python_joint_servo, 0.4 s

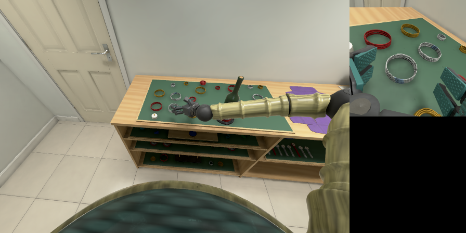R joints 92 40 64 117 6 36 91, 766 24 88, 69 56 -46, 64 -77 0, 104. Torso joints 659. Base. Camera 129 6 686, 67 6 -74, 8 -100 0
arm.servo_j([1.611, 0.697, 1.110, 2.051, 0.097, 0.633, 1.596])
arm.gripper.move(0.104)
torso.move(0.659)
base.move(0.000, 0.000, 0.000)

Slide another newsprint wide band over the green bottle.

arm.servo_j([1.616, 0.620, 1.117, 1.956, 0.130, 0.576, 1.589])
